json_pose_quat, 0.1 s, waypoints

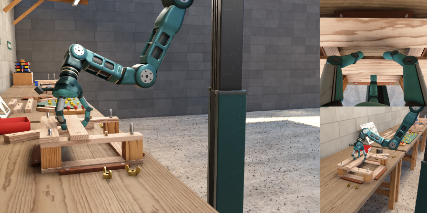R 462 233 104, -1 0 -100, -20 -98 0, 63, tips 0 -37 151, 31 18 151, -40 23 152. Base. Camera 173 1365 306, -2 -99 -13, -100 2 0
{"arm": {"position": [0.462, 0.233, 0.104], "rotation": [0.001, 0.995, -0.101, -0.005], "gripper": 0.063, "thumb": [0.000, -0.037, 0.151], "index": [0.031, 0.018, 0.151], "middle": [-0.040, 0.023, 0.152]}, "base": [0.000, 0.000, 0.000]}

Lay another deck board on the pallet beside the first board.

{"arm": {"position": [0.462, 0.233, 0.110], "rotation": [0.000, 0.995, -0.102, -0.001], "gripper": 0.084, "thumb": [0.000, -0.051, 0.152], "index": [0.044, 0.026, 0.152], "middle": [-0.044, 0.025, 0.152]}}
